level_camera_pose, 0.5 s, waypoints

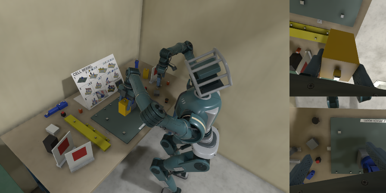R 183 758 1067, 0 100 0, -37 0 -93, 110. L -53 750 768, -18 96 -23, 80 0 -60, 52. Base. Camera 1029, 6 65 75, 100 -9 0
R546690517500600500463500407110 L487688442482596477580500440052 B500500500

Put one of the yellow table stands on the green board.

L487724441482596477580501440047
